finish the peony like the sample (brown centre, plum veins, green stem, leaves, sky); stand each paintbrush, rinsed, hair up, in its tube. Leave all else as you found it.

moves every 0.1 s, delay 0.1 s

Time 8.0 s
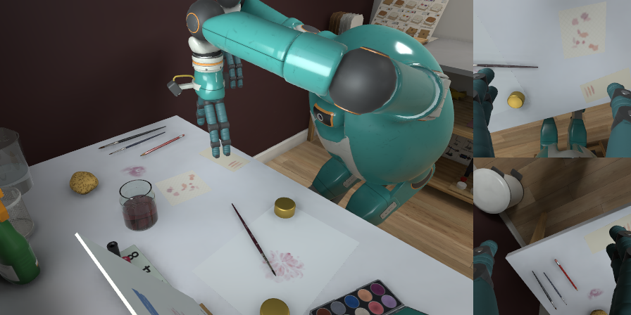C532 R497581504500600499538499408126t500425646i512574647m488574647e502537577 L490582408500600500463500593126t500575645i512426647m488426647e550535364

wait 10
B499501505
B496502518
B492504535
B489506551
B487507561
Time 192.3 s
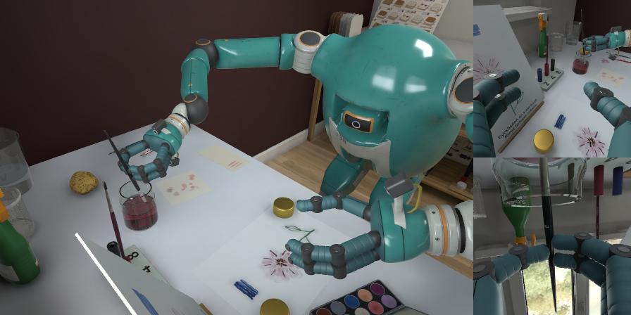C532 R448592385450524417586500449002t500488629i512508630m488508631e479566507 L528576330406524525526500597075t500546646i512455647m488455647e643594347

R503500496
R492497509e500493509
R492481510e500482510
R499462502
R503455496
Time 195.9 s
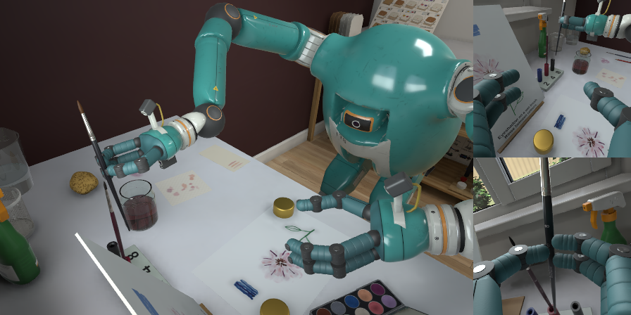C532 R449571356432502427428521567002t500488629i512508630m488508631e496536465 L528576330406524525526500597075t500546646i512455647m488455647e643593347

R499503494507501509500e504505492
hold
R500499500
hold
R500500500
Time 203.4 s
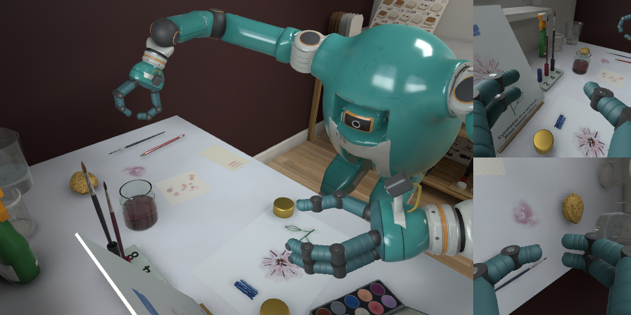C532 R434590447463585462422450463020t500481630i512518630m488518631e485549537 L528576330406524525526500597075t500546646i512455647m488455647e643594347

R490508530502537477500
R490508530504539479500
R490507530506539481500
R490507530507539483500
R491508529508538484500
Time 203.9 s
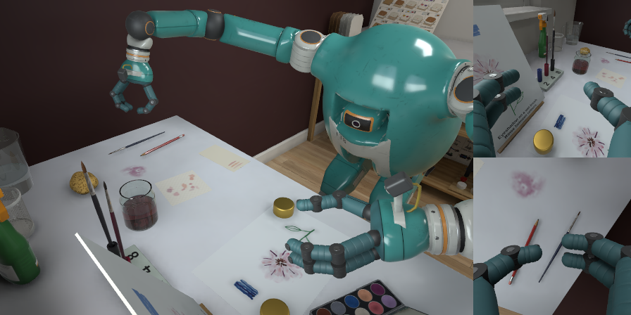C532 R430595464484598484404489527020t500481630i512518630m488518631e483549532 L528576330406524525526500597075t500546646i512455647m488455647e643593347

R493507523508531488500
R494505517507523493500
R497502509505512497500
hold
hold
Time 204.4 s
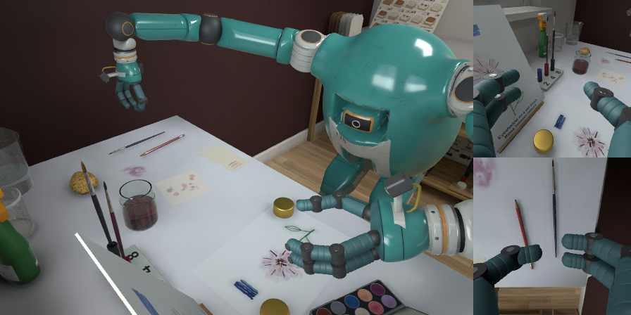C532 R427598475500600500428500569020t500481630i512518630m488518631e481551525 L528576330406524525526500597075t500546646i512455647m488455647e643593347

R500510501500500500500
R499522502
R499537503e501508506
R499545503499501500500
R499543503
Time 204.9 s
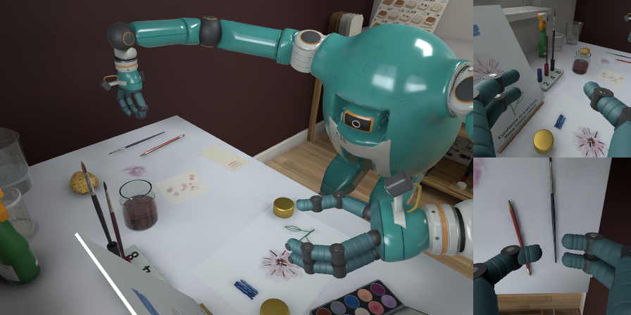C532 R427606476500600500428500570020t500481630i512518630m488518631e481553526 L528576330406524525526500597075t500546646i512455647m488455647e643593347

R499536502
R500528501
R500522501
R500515500
R500510500
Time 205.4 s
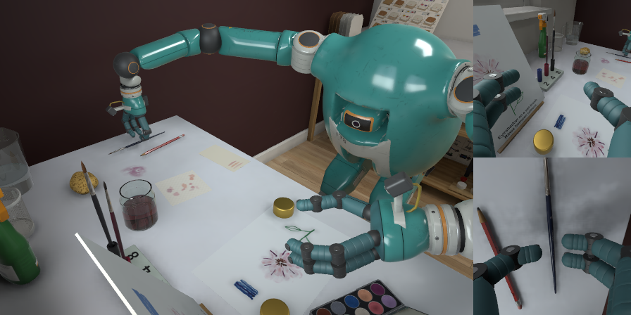C532 R426625477500600500429500570020t500481630i512518630m488518631e481559528 L528576330406524525526500597075t500546646i512455647m488455647e643593347

R500505500
hold
hold
hold
R500500500
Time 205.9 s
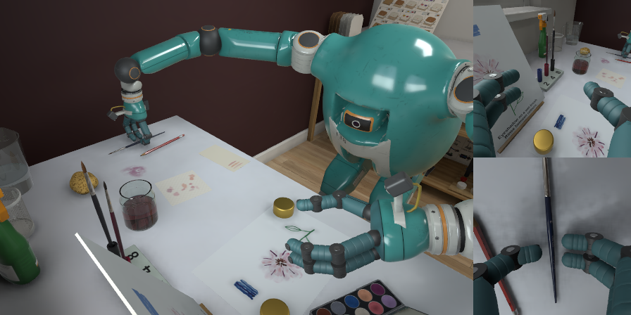C532 R426627477500600500429500570020t500481630i512518630m488518631e481560527 L528576330406524525526500597075t500546646i512455647m488455647e643593347

R500501500
R500502500
R500502500
R500502500
R500503500
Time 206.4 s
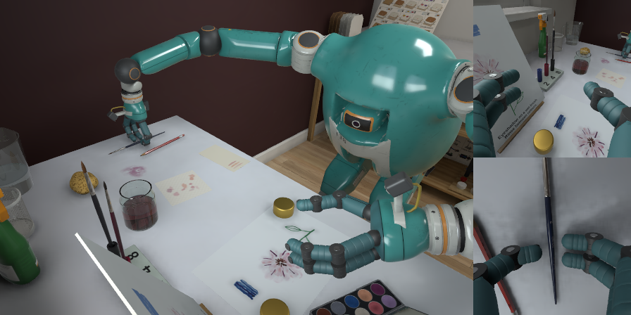C532 R426628477500600500429500570020t500481630i512518630m488518631e481561527 L528576330406524525526500597075t500546646i512455647m488455647e643593347

hold
hold
hold
Rm500501500
Rt500506500i500495500m500495500
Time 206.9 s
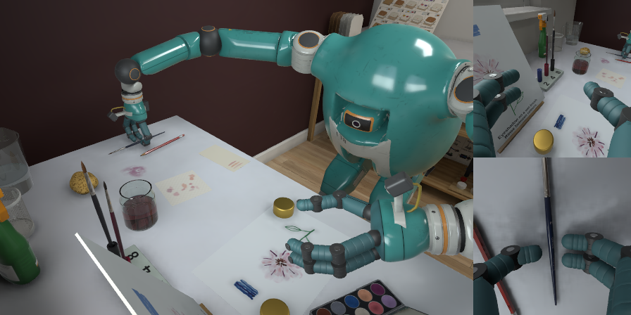C532 R426628477500600500429500570020t500481629i512518630m488518630e481561527 L528576330406524525526500597075t500546646i512455647m488455647e643593347

hold
hold
R500501500t500503500i500495500m500495500
Rt500502500m500495500
Rt500503500i500496500
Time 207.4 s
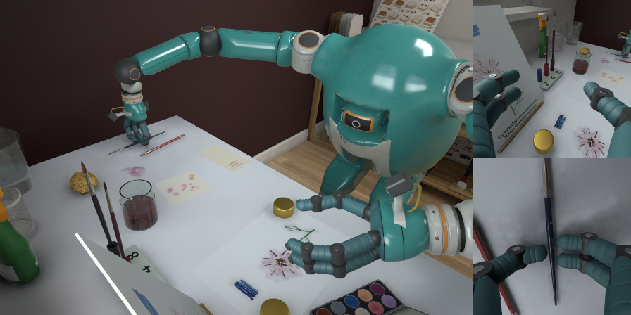C532 R426628477500600500429500570009t500487629i512513630m488513630e481561527 L528576330406524525526500597075t500546646i512455647m488455647e643594347

R500502500t500503500i500496500m500495500
Rt500503500i500496500m500496500
Rt500499501i500496501m500500501
Rt500500499i500500499m500500499
R501502500t500502498i500499499m500499499
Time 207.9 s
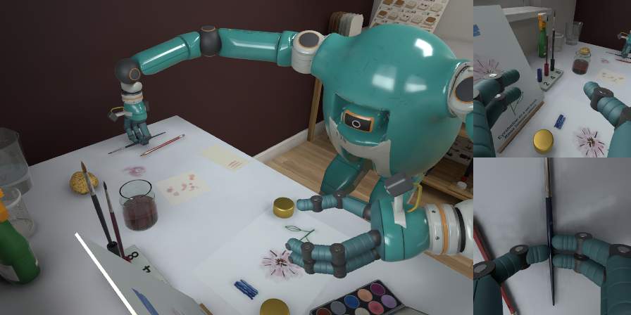C532 R426628477500600500429500570002t500489629i512508631m488508631e481561527 L528576330406524525526500597075t500546646i512455647m488455647e643593347

R501501500
Rt500503499m500498500
R500501500
Ri500498499m500498499
hold
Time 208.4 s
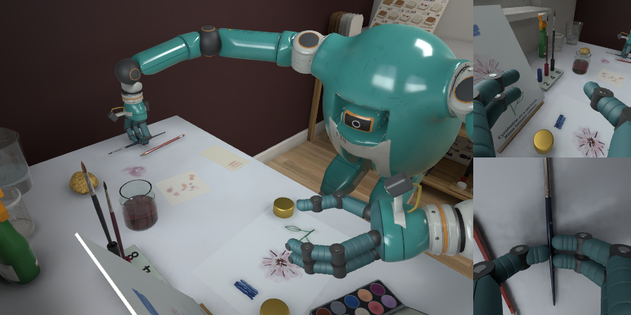C532 R426628477500600500429500570001t500490628i512508630m488508630e481561527 L528576330406524525526500597075t500546646i512455647m488455647e643593347

hold
hold
R500499500
R500495500
R500490500
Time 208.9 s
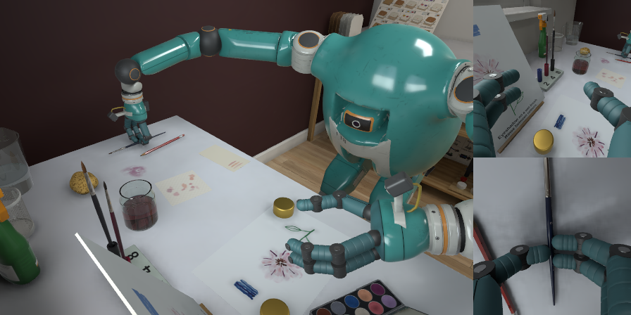C532 R427628477500600500429500570001t500490629i512508630m488508630e481561527 L528576330406524525526500597075t500546646i512455647m488455647e643593347

R500485499499499501500
R502470491496494503500
R504456483493488505500
R506451479491484507500
R507452477491482509500
